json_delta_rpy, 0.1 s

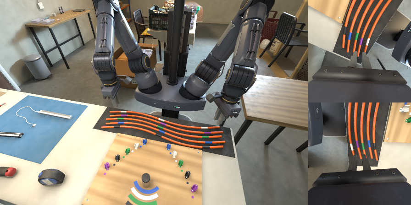R 362 -236 106, 0 3 -100, 99 10 0, 15. L 366 249 106, 1 -3 -100, -92 -38 0, 15. Base. Camera 833 71 599, -71 -17 -68, -22 97 -1

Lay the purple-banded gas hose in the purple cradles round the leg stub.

{"right": {"position": {"x": -1.1, "y": -0.9, "z": -12.4}, "rotation": {"roll": -0.4, "pitch": -0.3, "yaw": 2.7}}, "left": {"position": {"x": -0.6, "y": 1.1, "z": -12.2}, "rotation": {"roll": 0.1, "pitch": -0.2, "yaw": -1.5}}}
